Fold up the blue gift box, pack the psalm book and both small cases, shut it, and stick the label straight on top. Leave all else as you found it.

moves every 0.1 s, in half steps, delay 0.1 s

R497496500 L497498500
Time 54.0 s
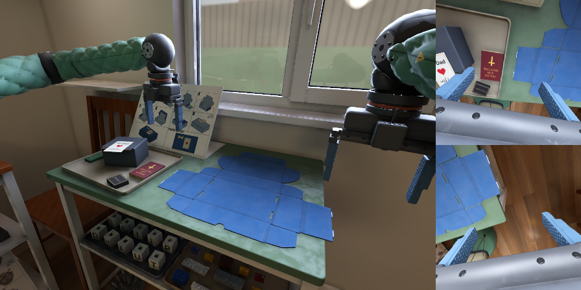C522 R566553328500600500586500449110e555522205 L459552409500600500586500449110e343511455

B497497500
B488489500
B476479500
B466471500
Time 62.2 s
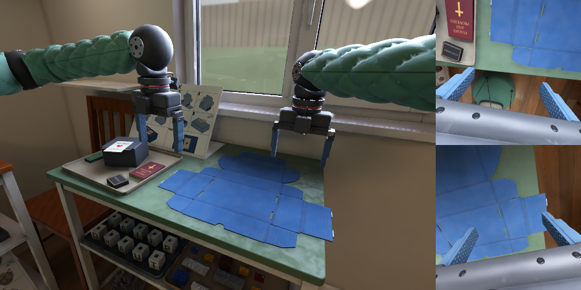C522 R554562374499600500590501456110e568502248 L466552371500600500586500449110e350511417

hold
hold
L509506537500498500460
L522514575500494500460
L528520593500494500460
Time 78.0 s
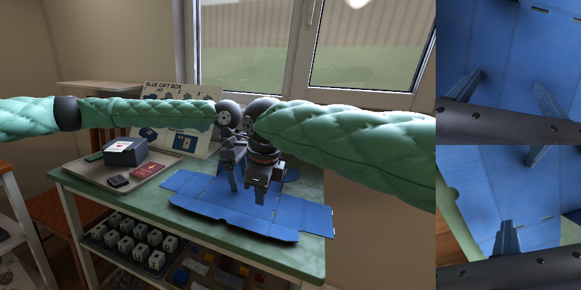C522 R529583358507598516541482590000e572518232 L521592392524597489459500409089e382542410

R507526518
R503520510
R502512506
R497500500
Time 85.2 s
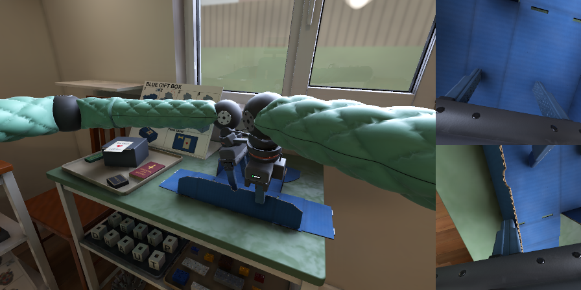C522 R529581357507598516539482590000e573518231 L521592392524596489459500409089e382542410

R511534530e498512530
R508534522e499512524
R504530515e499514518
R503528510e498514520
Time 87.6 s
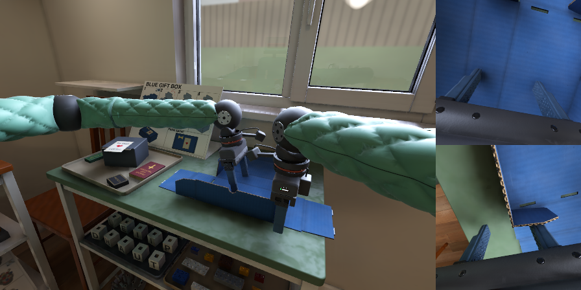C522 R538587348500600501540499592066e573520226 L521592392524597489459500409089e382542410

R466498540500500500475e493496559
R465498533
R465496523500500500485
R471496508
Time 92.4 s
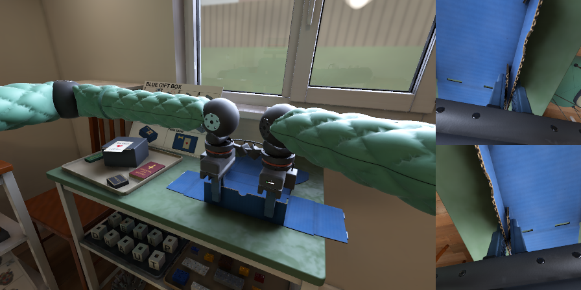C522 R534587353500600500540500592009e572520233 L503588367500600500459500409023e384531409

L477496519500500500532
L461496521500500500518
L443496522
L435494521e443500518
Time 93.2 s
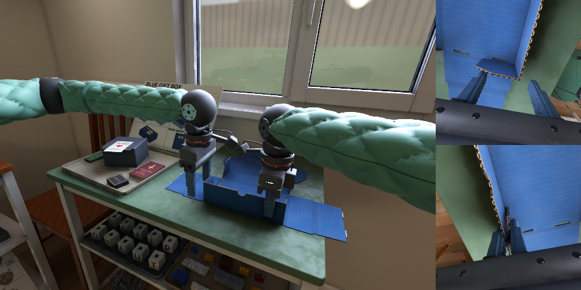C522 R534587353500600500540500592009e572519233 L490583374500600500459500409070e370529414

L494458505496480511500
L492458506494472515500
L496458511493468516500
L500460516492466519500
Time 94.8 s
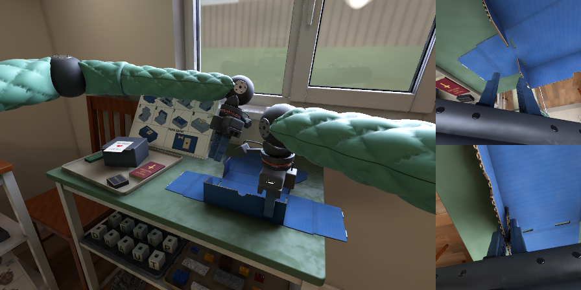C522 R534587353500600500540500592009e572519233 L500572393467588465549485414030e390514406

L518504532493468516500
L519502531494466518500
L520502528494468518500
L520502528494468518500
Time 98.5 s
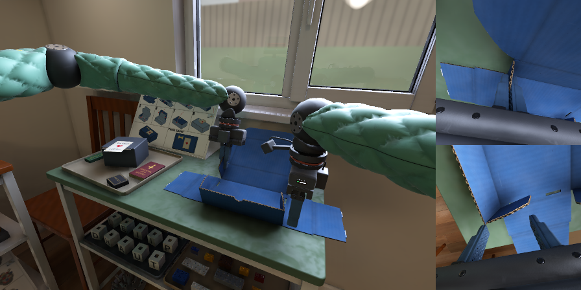C522 R547583348499600504543497590069e573519222 L507584403491598480592500462002e386506407

R497474503522532511500 L493496488537500486500
R497472503523532510500 L493496488537500486500e497458490
R498474501522530508500e499504467 L493498488536500484500e500458487
R497474500520530509500 L493498488534500485500
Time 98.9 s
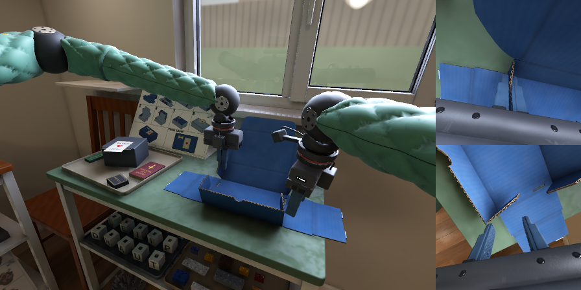C522 R547578348495598520563487577048e573521213 L506583400502600506592500461002e382496406

R496472501520532509500 L493500488536500487500
R497474500522532508500 L493502488537500486500
R497472500522532508500 L493502488537500486500
R496472498523532510500 L493504488536500487500e527474479
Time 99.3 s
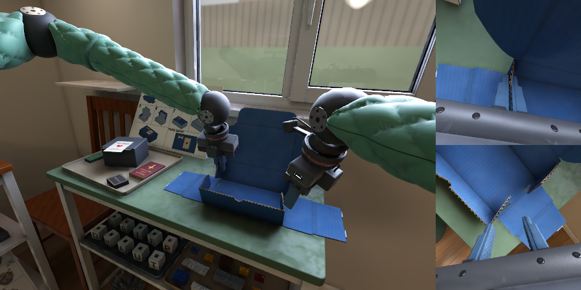C522 R546573349496593536579481558048e572521205 L505583398513594531592500462002e381486403

R494474499522530511500 L493504488534500488500e531478478
R493476498520530509500 L493506488534500488500e533486481
R488478497522532508500 L494506489533500487500e537496483
R482484497522532508500 L494506492527500489500e534500485
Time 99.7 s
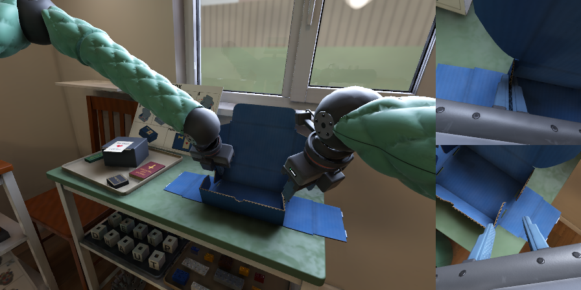C522 R546568348500586551592480535048e571523197 L504584395523581554592500462002e385479399

R479492496522532508500 L495504494513500494500
R480500498522530508500
R482506499523530510500
R484508500523532510500
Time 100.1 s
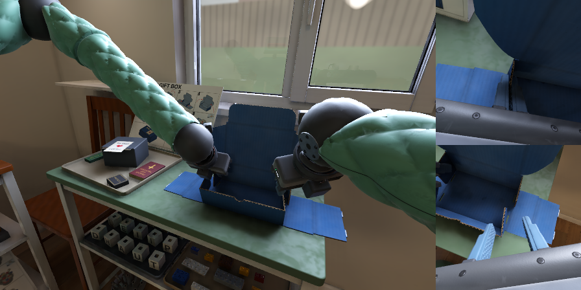C522 R543566348508577563598482509048e570525192 L503585394527572564592500461002e388477397

R490510500520532509500
R494514502520532509500
R500516503522532508500 L497502500498500501500
R503516503522532508500
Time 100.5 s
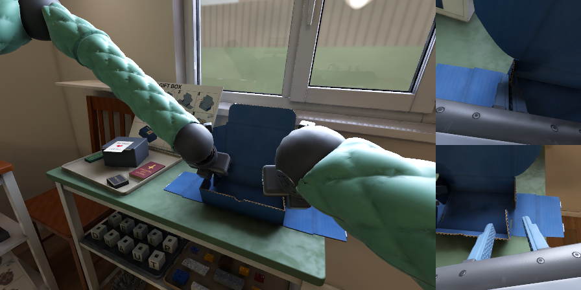C522 R541569348519568571598489484048e570528190 L503585394527572564592500461002e388477397

R503516503522530508500
R503512503518524506500e503512513
R501504502511514504500e502504512
R497496500
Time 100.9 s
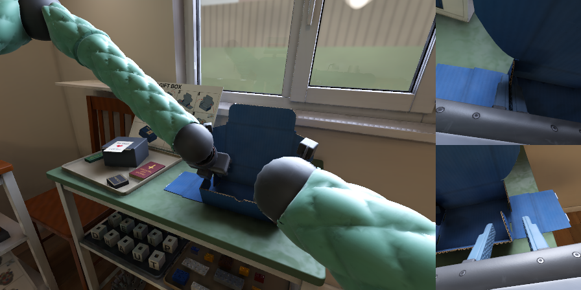C522 R542573349531558575593499463048e570531191 L503585394527572564592500461002e388477396

R496498498500500500500
hold
R503510510
R508532529
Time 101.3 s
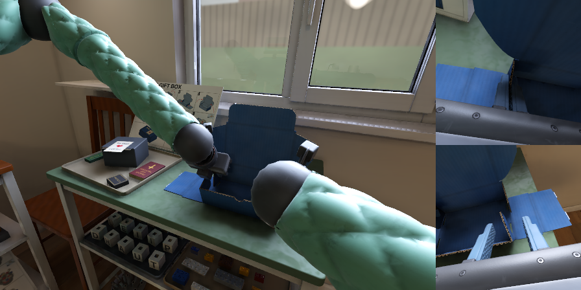C522 R542573349532557576592500461048e570531191 L503585394527572564592500461002e388477396

R511550542
R515558547500498500500
R514544540
R512522534
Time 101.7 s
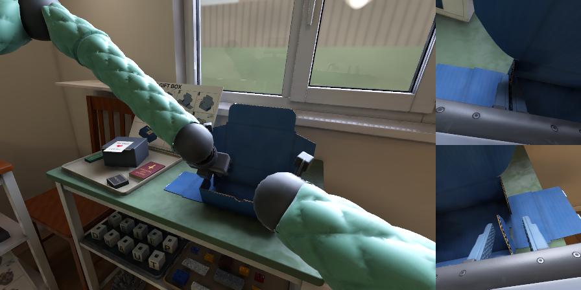C522 R545583357532557576592500461048e571534198 L503585394527572564592500461002e388477396

R507502528
R506494521e503496529
R504492515
R504494515
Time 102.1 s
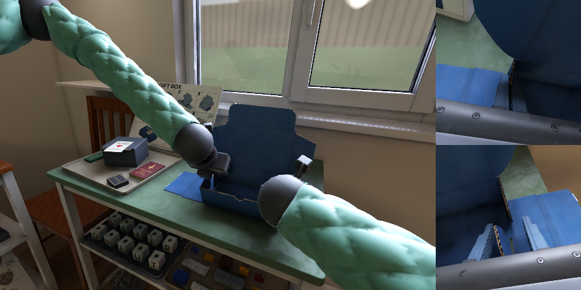C522 R547586363531557576592500462048e572535204 L503585394527572564592500461002e388477396

R504496515
R505496516
R503496513
hold
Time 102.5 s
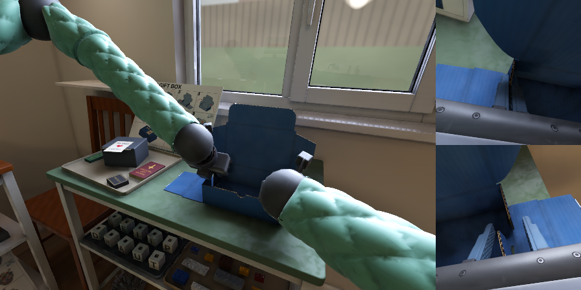C522 R548585366531557576592500462048e572535207 L503585394527572564592500461002e388477396

R498498501
R499498498499500498460
R497498500499500498460
R498498501502502499460
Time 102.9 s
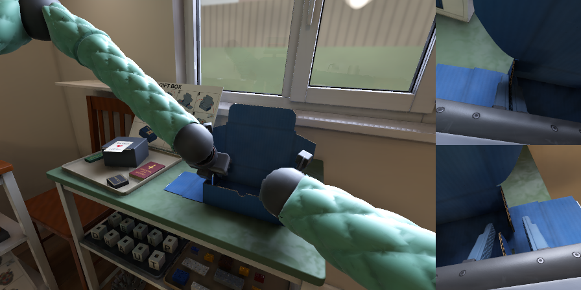C522 R549586367531558576593500462048e573535207 L503585394527572564592500461002e388477396

R498498501502502499473
hold
hold
hold
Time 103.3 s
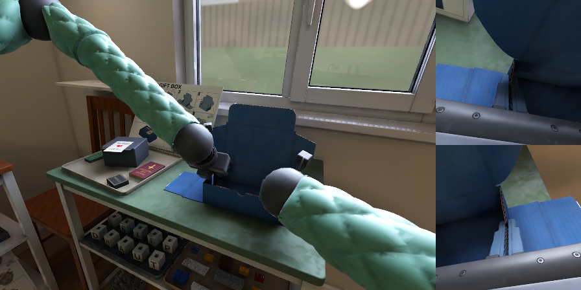C522 R549586367531557576592500462003e573535208 L503585395527572564592500461002e388477396

hold
L499502498498500501520
hold
R497500500 L497496497
R497500500500500500500 L495470494
L491436489494500499500e480476498
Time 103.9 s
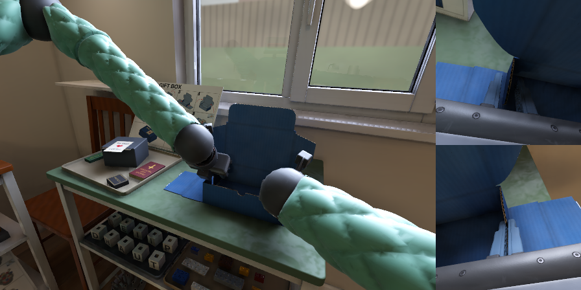C522 R549586367531557576592500462003e573535208 L503585394527572564592500461022e388477396

L480428488483504495500e448476511
L464440493473508491500e416494529
L445466505466508489500e391516544
L433490513464508490500e385534549
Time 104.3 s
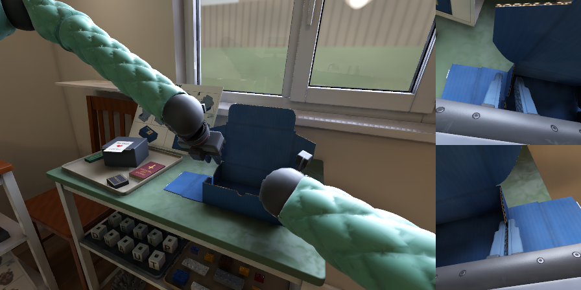C522 R549586367531557576592500462003e573535208 L498572392532579553591491459022e376472399

L426502516464508490500e379546548
L426500516464510490478e380552542
L426500516463510489500e377552535
L426500516464508488500e383554527
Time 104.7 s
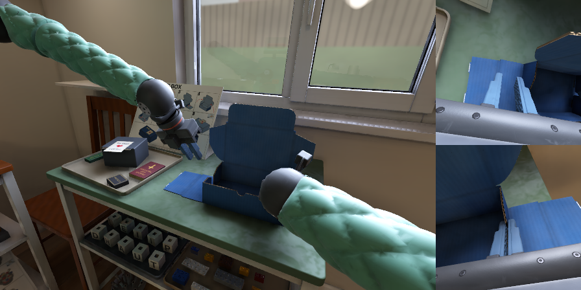C522 R549586367531557576592500462003e572535207 L483572396540587529587474457022e350478408

L426500516466508489500e387560522
L426500516464508490500e389568518
L430512515464510490500e399576514
L439524513463510489500e415584512
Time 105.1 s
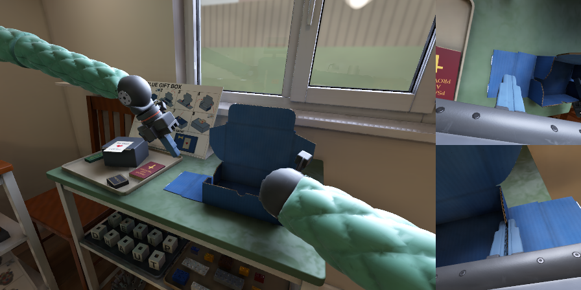C522 R549586367531557576592500462003e573535207 L468572399547588504582457461000e324489413

L468546508466508489500
R500500500 L494560502467508491500
L505542496479506493500
L502514499
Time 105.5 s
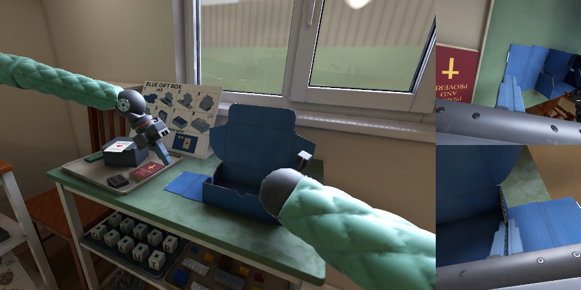C522 R549586367531557576592500462003e572535207 L463582401553583480576444468000e311506415

L497496497
L497498497500500500500
L497498500
hold
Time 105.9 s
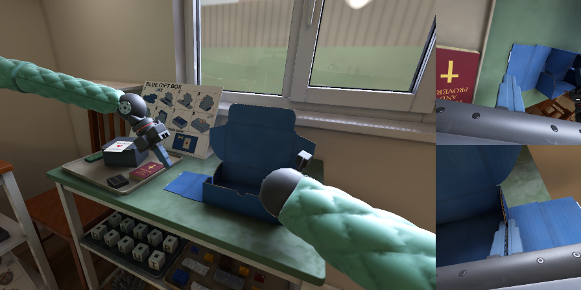C522 R549586367531557576592500462003e572535207 L463583400553582479576443469000e311509416

R499498498501500504500
R500496497503500510500
R503494497507500515500 L499502498
R503494497505500516500 L502512499
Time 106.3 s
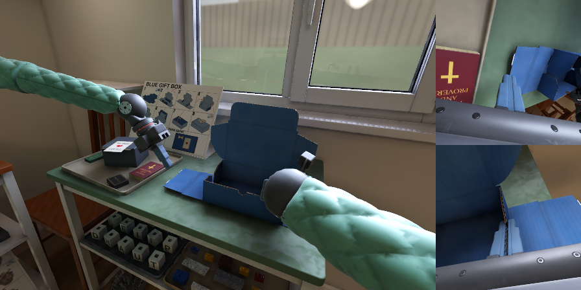C522 R549586367529557577592505462003e572535206 L463583401553582479576443469000e311509416

R502494499504500512500 L506518498
L512516496
L525512490e539504507
R497496500501500502500 L543506481e560500508
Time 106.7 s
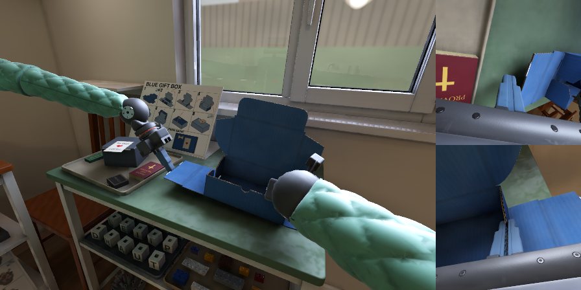C522 R550585366525557578592512462003e572536204 L466587400553582479576443469000e313511416

R496498498500500497500 L537494483e553496506
R494498499497500490500 L512480493e522500502
R490496503493500485500 L505458496501500502510e513488500
R490498503493500485500 L522436490501500504509e537470498
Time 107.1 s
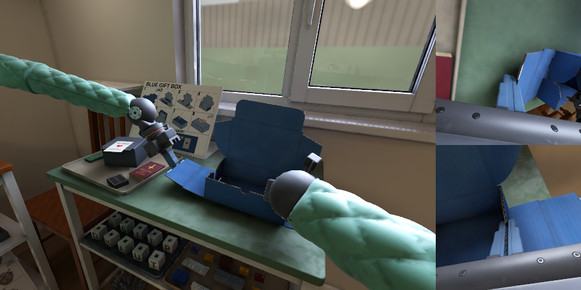C522 R549586367527557577592508462003e572535204 L471585398553582479576443469000e320509417

R494500499496500488500 L543424481504500512522
R499500498 L554432475510500522500
R499500498497500497500 L558446474514500530528
L560466475513500533500e632436479
